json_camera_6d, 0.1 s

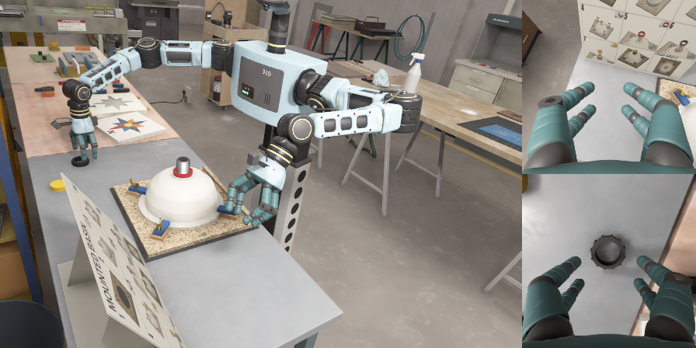R -630 -83 1311, -13 86 50, -64 -45 62, 74, tips 18 -45 131, 19 45 131, -19 45 131, -19 -45 131. L -39 87 803, -52 85 -2, -72 -43 55, 38, tips 18 27 131, 19 -27 131, -19 -27 131, -19 27 130. Base. Camera 712, 13 -86 -50
{"right": {"position": [-0.630, -0.083, 1.311], "rotation": [-0.755, 0.242, -0.610, -0.644, -0.454, 0.616], "gripper": 0.074, "thumb": [0.018, -0.045, 0.131], "index": [0.019, 0.045, 0.131], "middle": [-0.019, 0.045, 0.131], "ring": [-0.019, -0.045, 0.131]}, "left": {"position": [-0.039, 0.087, 0.803], "rotation": [-0.457, -0.300, -0.837, -0.720, -0.428, 0.547], "gripper": 0.038, "thumb": [0.018, 0.027, 0.131], "index": [0.019, -0.027, 0.131], "middle": [-0.019, -0.027, 0.131], "ring": [-0.019, 0.027, 0.130]}, "base": [0.000, 0.000, 0.000]}

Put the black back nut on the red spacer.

{"right": {"position": [-0.640, -0.071, 1.307], "rotation": [-0.755, 0.241, -0.610, -0.643, -0.454, 0.616], "gripper": 0.065, "thumb": [0.018, -0.041, 0.131], "index": [0.019, 0.041, 0.131], "middle": [-0.019, 0.041, 0.131], "ring": [-0.019, -0.041, 0.131]}, "left": {"position": [-0.039, 0.087, 0.803], "rotation": [-0.457, -0.300, -0.838, -0.719, -0.429, 0.546], "gripper": 0.037, "thumb": [0.018, 0.027, 0.130], "index": [0.019, -0.027, 0.131], "middle": [-0.019, -0.027, 0.130], "ring": [-0.019, 0.027, 0.131]}, "base": [0.000, 0.000, 0.000]}
